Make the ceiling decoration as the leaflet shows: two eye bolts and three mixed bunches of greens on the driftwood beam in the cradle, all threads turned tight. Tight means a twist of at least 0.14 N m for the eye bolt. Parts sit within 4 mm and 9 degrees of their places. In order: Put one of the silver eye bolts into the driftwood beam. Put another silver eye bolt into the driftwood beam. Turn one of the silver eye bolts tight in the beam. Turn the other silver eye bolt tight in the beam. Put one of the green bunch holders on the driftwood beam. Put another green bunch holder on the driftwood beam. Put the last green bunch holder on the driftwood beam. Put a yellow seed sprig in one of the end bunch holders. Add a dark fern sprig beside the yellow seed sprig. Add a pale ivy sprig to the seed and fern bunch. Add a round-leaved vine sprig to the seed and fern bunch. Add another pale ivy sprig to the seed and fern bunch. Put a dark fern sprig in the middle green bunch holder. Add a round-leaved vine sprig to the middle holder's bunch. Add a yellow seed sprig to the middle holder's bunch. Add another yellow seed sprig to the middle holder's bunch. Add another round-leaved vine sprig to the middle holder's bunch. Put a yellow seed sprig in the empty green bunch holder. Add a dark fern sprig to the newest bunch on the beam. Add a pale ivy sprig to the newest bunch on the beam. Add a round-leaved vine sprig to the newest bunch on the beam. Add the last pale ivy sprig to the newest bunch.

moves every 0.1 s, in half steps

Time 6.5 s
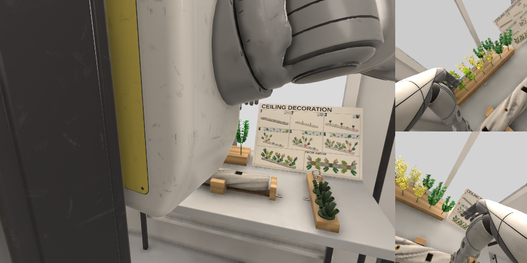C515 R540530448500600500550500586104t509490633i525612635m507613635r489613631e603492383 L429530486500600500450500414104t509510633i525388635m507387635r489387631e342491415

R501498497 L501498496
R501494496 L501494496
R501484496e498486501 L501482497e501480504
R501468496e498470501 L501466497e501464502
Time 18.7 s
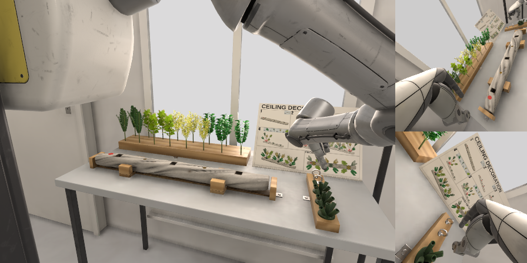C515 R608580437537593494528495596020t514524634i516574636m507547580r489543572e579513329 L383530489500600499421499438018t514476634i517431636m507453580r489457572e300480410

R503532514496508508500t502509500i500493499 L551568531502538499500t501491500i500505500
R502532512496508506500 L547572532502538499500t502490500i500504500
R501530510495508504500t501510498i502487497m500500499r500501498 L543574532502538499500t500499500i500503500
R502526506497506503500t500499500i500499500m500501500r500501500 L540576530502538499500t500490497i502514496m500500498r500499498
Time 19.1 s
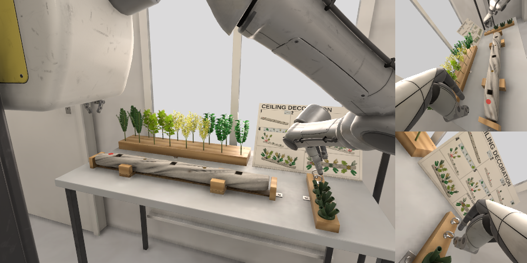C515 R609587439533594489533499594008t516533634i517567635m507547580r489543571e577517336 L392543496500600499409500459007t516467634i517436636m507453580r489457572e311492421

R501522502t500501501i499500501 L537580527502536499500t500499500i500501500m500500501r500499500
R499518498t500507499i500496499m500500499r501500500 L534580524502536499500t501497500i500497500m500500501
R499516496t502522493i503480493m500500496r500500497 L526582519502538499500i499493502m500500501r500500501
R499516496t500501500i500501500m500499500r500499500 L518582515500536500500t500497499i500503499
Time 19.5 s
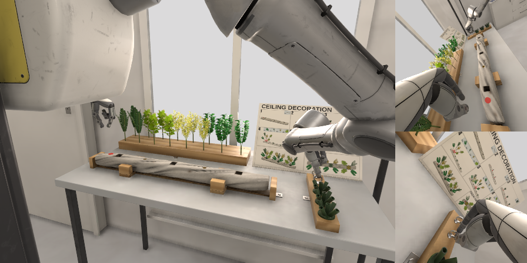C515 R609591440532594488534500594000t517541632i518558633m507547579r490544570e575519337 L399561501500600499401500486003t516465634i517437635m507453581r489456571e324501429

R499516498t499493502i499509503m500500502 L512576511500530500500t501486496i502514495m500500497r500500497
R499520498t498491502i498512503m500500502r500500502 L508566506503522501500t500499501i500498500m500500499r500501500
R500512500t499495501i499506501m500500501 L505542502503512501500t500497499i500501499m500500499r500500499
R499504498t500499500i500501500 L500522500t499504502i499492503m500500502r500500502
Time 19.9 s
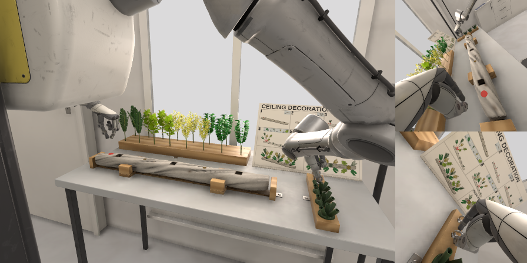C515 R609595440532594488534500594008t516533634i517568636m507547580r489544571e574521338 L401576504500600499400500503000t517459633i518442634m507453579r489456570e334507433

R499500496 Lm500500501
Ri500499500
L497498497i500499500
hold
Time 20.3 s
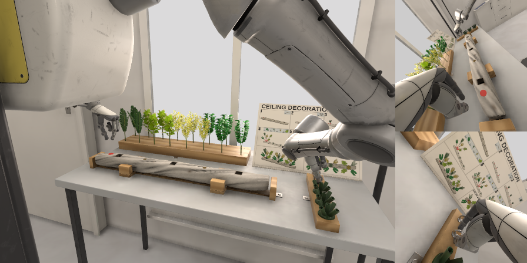C515 R609595440532594488534500594007t516534634i517567636m507547581r489544572e574521338 L401576503500600500400500502001t516462634i517437636m507453580r489456572e334507433

hold
L499498498500502500500
L497496497
hold
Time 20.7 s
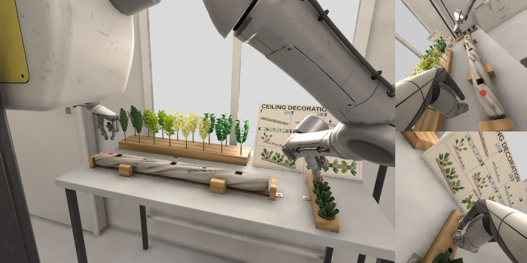C515 R609595440532594488534500594007t516534634i517567636m507547581r489544572e574521338 L401576503500600500400500503001t516462635i517437636m507453580r489456572e334507433

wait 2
Rt500502500i500498500
Rt501504500i501495500
Rt501504500
Rt501504500i501495500
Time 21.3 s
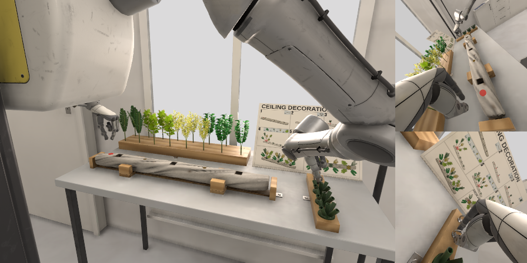C515 R609595440532594488534500594001t516537634i518563636m507547581r489544572e574521338 L401576503500600500400500503001t516462635i517437636m507453580r489456572e334507433

Rt501504500i500495500
Rt501504500i500495500
Rt500504500i500495499
Rt500504500
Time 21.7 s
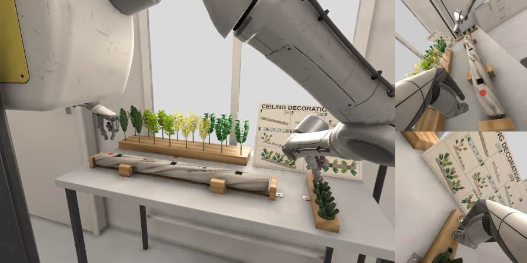C515 R609595440532594488534500594000t517542634i518557636m507547581r489544572e574521338 L401576503500600500400500503001t516462635i517437636m507453580r489456572e334507433

R499496498t500504500i500498500
R497488499t500502499i500498499
R496476499t501509496i502489496m500500498r500500498
R486458503t502518493i504480492m500500496r500500497
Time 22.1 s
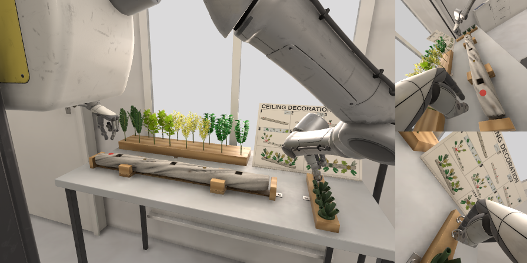C515 R609593440532594488534500594000t517543634i518555635m507547580r489544571e574520337 L401576503500600500400500503001t516462635i517437636m507453580r489456572e334507433

R472444510t502523491i504477490r500500497
R448442522t502522491m500500497r500500497e510486516
R429448533t502522491m500500497r500500497e502496529
R412462539t502521491m500500497r500500497e490510539
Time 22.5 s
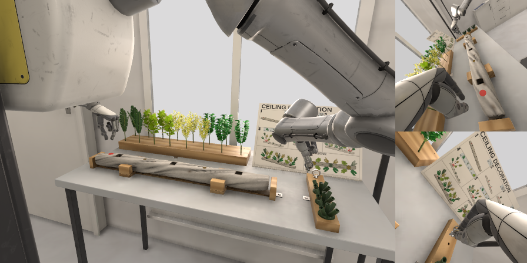C515 R599582444532594489534499594000t518545634i519554635m507547576r489544567e576518339 L401576503500600500400500503001t516462635i517437636m507453580r489456572e334507433

R402474541t502521491m500500497r500500497
R400480541t502521491m500500497r500501497
R397484540t502521491m500500497r500501497
R395490539t502521491m500500497r500501497
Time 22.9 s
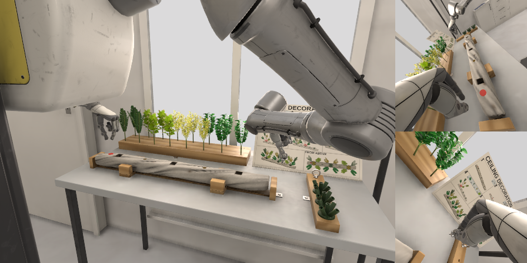C515 R581578452532594489534500594000t518545634i519554635m507547572r489544564e571523348 L401576503500600500400500503001t516462635i517437636m507453580r489456572e334507433

R396492536t502521491m500500497
R396494534498502501500t502521491m500501497r500501498e455528560
R396494534t502521491e452524563
R396496534500502500500t502521491m500501499r500502499e446526563
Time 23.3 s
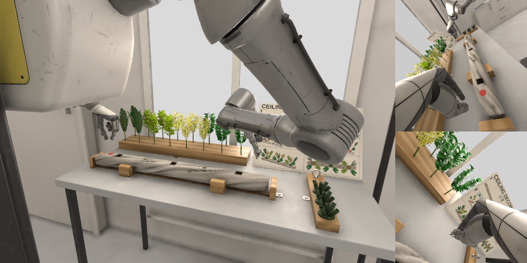C515 R557577461532594488535500594000t518545634i519554635m507548568r489546561e561529360 L401576503500600500400500503001t516462635i517437636m507453580r489456572e334507433

R397496532500504500500t502521491e441526561
R396496530t502521491e438522560
R395496528500504500500t502521491e436518559
R395496526t502521491e431516558
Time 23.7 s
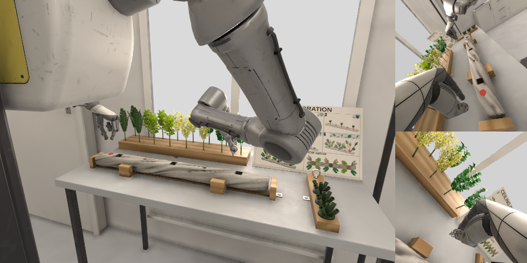C515 R535576468532594487537500593000t518545634i519554635m507548568r489547560e549534371 L401576503500600500400500503001t516462635i517437636m507453580r489456572e334507433

R394496524500504500500t502521491e429514557
R393498522t502521491e426512556
R393496522501502502500t502521491e426508554
R393496521501502502500t502521491e422504550
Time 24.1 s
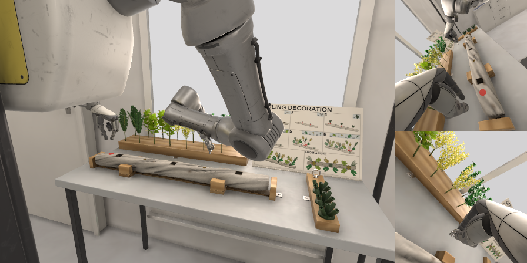C515 R512576473531594486539500592000t518545634i519554635m507548568r489547560e534537382 L401576503500600500400500503001t516462635i517437636m507453580r489456572e334508433

R393496516t502521491e421500547
R393494514t502521491e420498545
R394494512t502521491e419496541
R393494510t502521491e418492537
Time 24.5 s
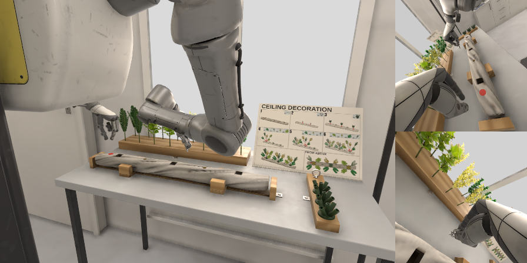C515 R489575477531594486540500592000t518545634i519554635m507548568r489547560e517537391 L400576503500600500400500503001t516462635i517437636m507453580r489456572e334508433

R396496507t502521491e418490533
R395494503t502521491e418488531
R396494498t502521491e416486527
R394496495t502521491e426476530
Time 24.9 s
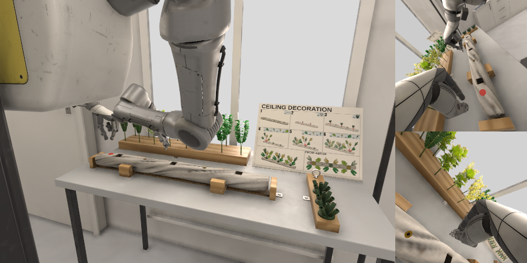C515 R466575478531594486540500592000t518545634i519554635m507548568r489547560e500535397 L401576503500600500400500503001t516462635i517437636m507453580r489456572e334507433

R401500488t502521491e443466537
R415510487t502521491e458462538
R436520486t502521491e468470530
R463522490t502521491e479480520
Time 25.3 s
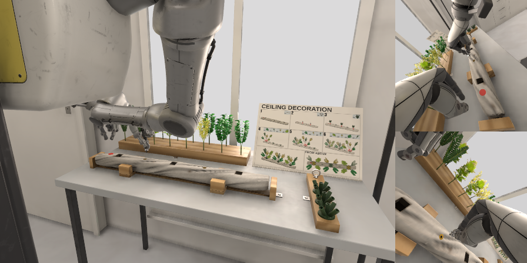C515 R449577477532594486540500592000t518545634i519554635m507548568r489547560e490529403 L400576503500600500400500503001t516462635i517437636m507453580r489456572e334507433

R487518494t502521491e489490512
R499508496t502521491e496492508
R501500497500500500500t502521491
Rt502521491
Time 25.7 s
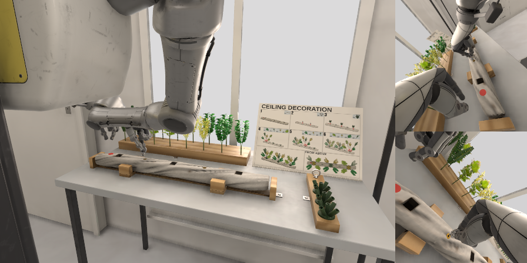C515 R446580476531594486540500592000t518545634i519554635m507548568r489547560e490527404 L401576503500600500400500503001t516462635i517437636m507453580r489456572e334507433

Rt502521491
Rt502521491
Rt502521491
R504498494t502521491
Rt502521491
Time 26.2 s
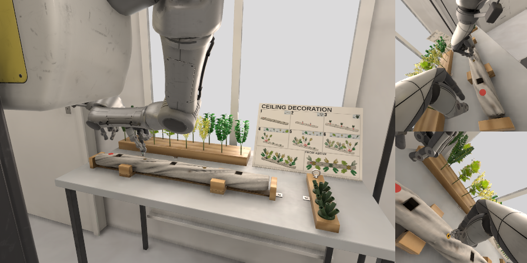C515 R446580476532594486540500592000t518545634i519554635m507548568r489547560e490528404 L400576503500600500400500503001t516462635i517437636m507453580r489456572e334507433

Rt502521491
Rt502521491
Rt502521491
Rt502521491
R506502498t502521491
R512506498t502521491e509496507
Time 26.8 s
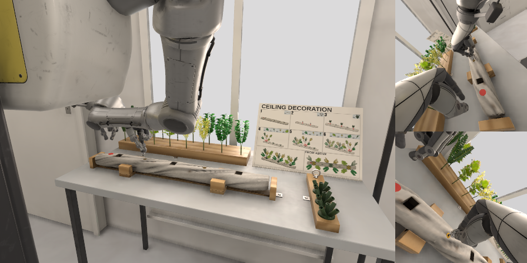C515 R446580476532594486540500592000t518545634i519554635m507548568r489547560e490528404 L400576503500600500400500503001t516462635i517437636m507453580r489456572e334507433

R514510497t502521491e514492510
R509510497t502521491e508490510
R503508497t502521491e501490508
R501508497t502521491e499490509
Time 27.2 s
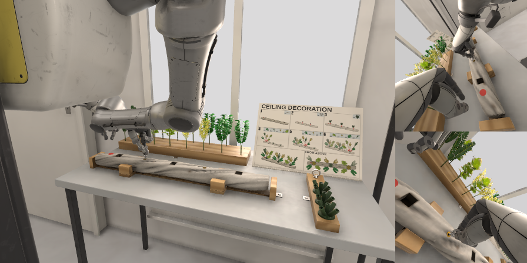C515 R448583476532594486540500592000t518545634i519554635m507548568r489547560e493527405 L401576503500600500400500503001t516462635i517437636m507453580r489456572e334507433

R501506497t502521491e500490511
R501506497t502521491e500488511
R501504497t502521491e499490509
Rt502521491
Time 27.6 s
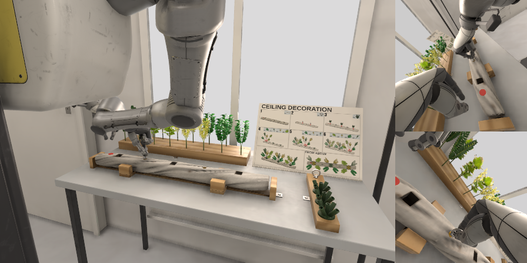C515 R448584476532594486540500592000t518545634i519554635m507548568r489547560e494525407 L400576503500600500400500503001t516462635i517437636m507453580r489456572e334507433

Rt502521491
Rt502518493i503481492
Rt501511497i501489496
Rt501509497i502490496
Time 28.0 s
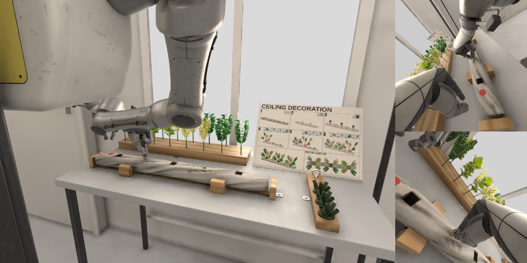C515 R448584475532594486540500592000t517544634i518554635m507548568r489547560e494525407 L400576503500600500400500503001t516462635i517437636m507453580r489456572e334507433

R501500497500506500500t501512497i502489496e491494505
R501504496500514500500t501512496e485486512
R501502496500524500500t501512496e476478517
R504500499500532500500t501512496e466474518
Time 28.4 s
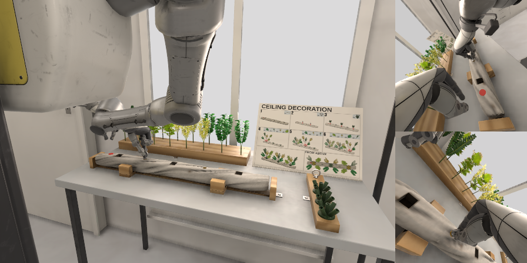C515 R447585475530594483549500587000t517544635i518555635m507548568r489547560e491523409 L401576503500600500400500503001t516462635i517437636m507453580r489456572e334508433

R504500499500536500500t501512496e460470518
R504498499500538500500t501512496e458466519
R504498499500538500500t501512496e455466518
R504498499500538500500t501513496e454468514
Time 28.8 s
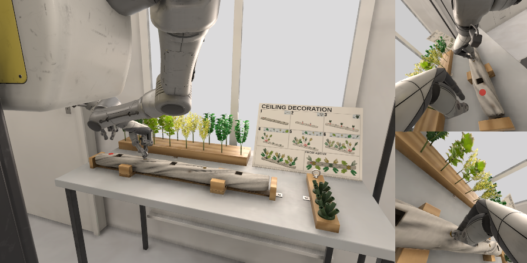C515 R448585475524594476570500571000t517543635i518554635m507548568r489547560e484516413 L400576503500600500400500503001t516462635i517437636m507453580r489456572e334507433

R502498499500528500500t501514495i502487495
Rt501515495
Rt502516495i503486495
R503498497t502518494i503484494
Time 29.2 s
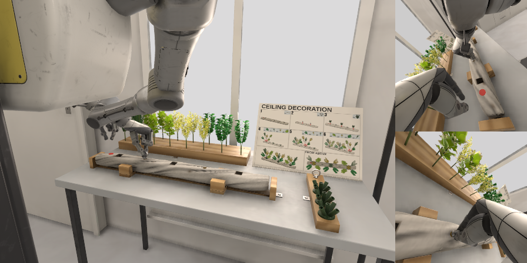C515 R447585475521594473579500562000t517543635i519554635m507548568r489547560e480514413 L401576503500600500400500503001t516462635i517437636m507453580r489456572e334507433

Rt502520493i502482492
Rt502517494i500485494m500500501r500499501
Rt501506497i499497498m500499506r500498505
Rt499494499i496509500r500496508
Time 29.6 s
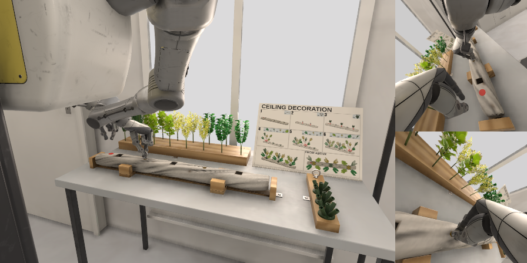C515 R447585475521594473578500562000t517543635i521555636m507548571r489545563e480514413 L400576503500600500400500503001t516462635i517437636m507453580r489456572e334507433

Rt499491499i495513500m500498509r500497508
Rt499492500m500500508r500499506
Rm500500502r500500504
Ri499502500m500501502
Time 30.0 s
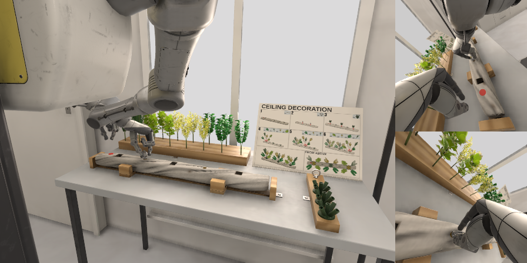C515 R447585475521594473578500562006t516535634i517566636m507547578r489543571e480514413 L401576503500600500400500503001t516462635i517437636m507453580r489456572e334507433

hold
hold
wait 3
R503492497 L508494493
R503482497e504484511 L519492487
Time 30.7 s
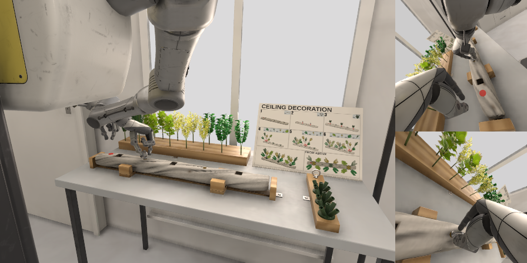C515 R447585475521594473578500562007t516534634i517567635m507547580r489543571e480514414 L401576503500600500400500503001t516462635i517437636m507453580r489456572e334507433

R514472497e522476522 L539486473
R529466498500498500500e543470525 L565480460
R555472500500496500500e566470526 L584478449
R581484501498492501500t500501500e586478516 L593478444
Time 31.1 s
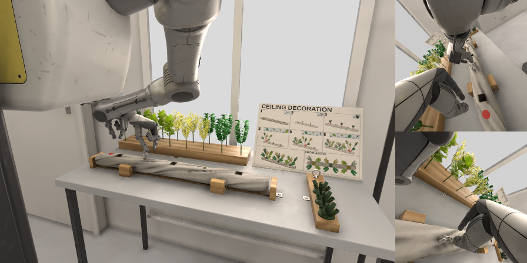C515 R455579476522594474577499564007t516534634i517567635m507547580r489543571e491509418 L415572495500600500400500503001t516462635i517437636m507453580r489456572e334509433

R600496501498492501500e598490506 L593482440
R606500499500490500500e601494497 L595484439
R604500495500490500500e599492491 L593494438
R608500494498492501500e592490489 L590500437
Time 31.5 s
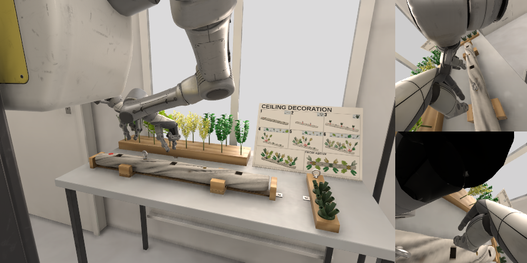C515 R476579475524595479569498572007t516534634i517567635m507547580r489543571e514507418 L435570483499600498400499502001t516462635i517437636m507453580r489456572e340512434

R611500495496496499500e585490483 L578516439
R616496498491502499500e578484481 L560534447
R621494500489506500500e576480480 L535540462
R620494498488508502500e574476476 L517534477
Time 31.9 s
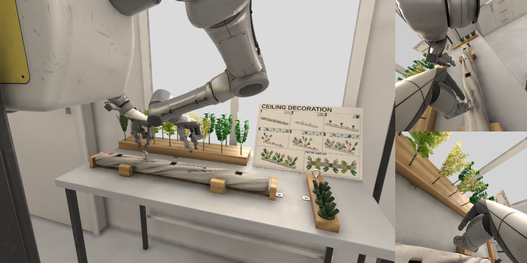C515 R500579475527594481564497577007t516534634i517567635m507547580r489543571e535504413 L446577475499600497400499503001t516462635i517437636m507453580r489456572e348519433

R608496488491502503500e574478470 L504518494
R605494485494496502500e575482461
R606494482496492501500e575488455
R610494481498492501500e574484451
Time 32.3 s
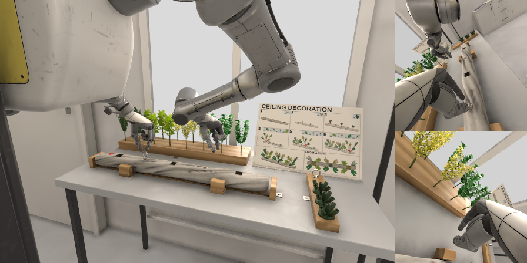C515 R522578472527594479560500580007t516534634i517567635m507547580r489543571e552500404 L446578475500600499400500503001t516462635i517437636m507453580r489456572e348521432

R612494480500490500500e571476450
R610492481500490500500e567470449 L499498498
R608494477500490500500e562468448
R608494475500490500500e559468445
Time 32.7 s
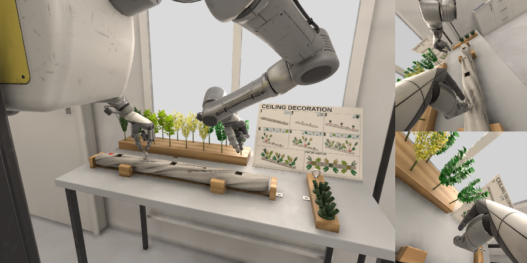C515 R543577468528594481555500584007t516534634i517567635m507547580r489543571e567494393 L446578475500600500400500503001t516462635i517437636m507453580r489456572e348521431

R608492475500488500500e553470445
R606492476502490499500e549468445
R606494476502490499500
R607496473500490500500
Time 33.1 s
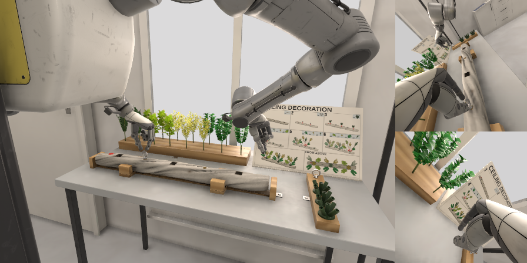C515 R569576463530594484547500588007t516534634i517567635m507547580r489543571e578487381 L446578475500600500400500503001t516462635i517437636m507453580r489456572e348521431

R607496473500490500500
R605498472502490499500e528476452
R604502470502488499500e523480458
R602504471500488500500e520484459
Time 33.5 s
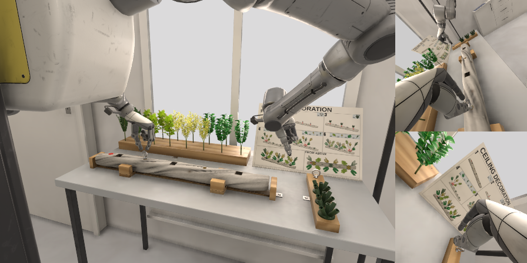C515 R591577458532594486540500592007t516534634i517567635m507547580r489543572e585481369 L447578475500600500400500503001t516462635i517437636m507453580r489456572e348521431

R599514468500490500500e514492468
R595522469500492500500e508506474
R578536475502492499500e500524483
R559552480
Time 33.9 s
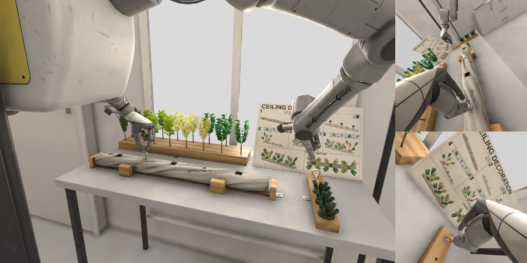C515 R608582453532594487535501594007t516534634i517567635m507547580r489543572e587482363 L447578475500600500400500503001t516462635i517437636m507453580r489456572e348521431

R535558486502498499500
R514554493
R501540497
R496524499
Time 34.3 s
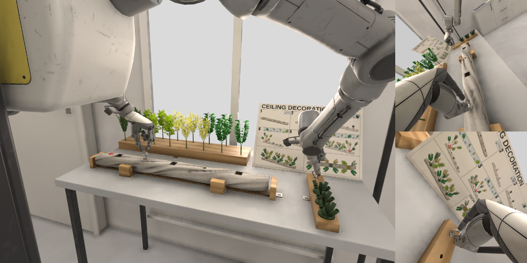C515 R614594451532594488534500594007t516534634i517567635m507547580r489543572e584491363 L447578475500600500400500503001t516462635i517437636m507453580r489456572e348521431

R497510499
hold
hold
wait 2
R496498499
